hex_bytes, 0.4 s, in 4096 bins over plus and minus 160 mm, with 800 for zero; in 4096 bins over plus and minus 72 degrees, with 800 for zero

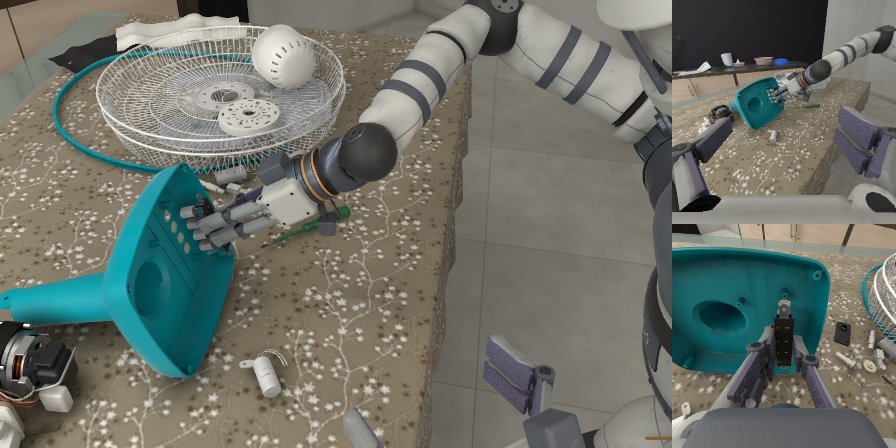R -156 544 653, -84 54 10, 10 -2 99, 20. L 67 417 300, -47 14 87, 88 4 47, 120. Camera 658, 0 64 77, 100 0 0

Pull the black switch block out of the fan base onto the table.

7A28086BA800800800E1C800800800800800800000
